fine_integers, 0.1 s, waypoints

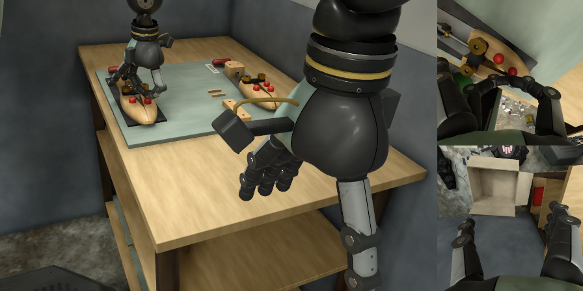R 375 -569 219, 0 0 -100, 0 100 0, 126, tips 0 -75 145, 23 74 147, 0 74 147, -23 74 147. L 391 76 65, -2 5 -100, 49 -87 -5, 0, tips 0 7 128, 23 -100 131, 0 -5 130, -23 -98 133. Base. Camera 181 -767 467, 38 76 -53, 91 -41 6
37490,-56925,21934,2,-31393,-13,12610,0,-7531,14509,2303,7365,14673,0,7365,14673,-2303,7365,14673,39073,7567,6486,-29888,-7802,99,0,0,735,12820,2303,-10005,13128,0,-501,12958,-2303,-9835,13301,0,0,0

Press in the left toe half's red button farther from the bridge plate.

37532,-56875,21957,0,-31404,-14,12610,0,-7528,14510,2303,7360,14675,0,7360,14675,-2303,7360,14675,39397,7378,5172,-29815,-7999,53,99,0,-291,12091,2303,-9223,13778,0,1260,11734,-2303,-9043,13901,20,29,-5
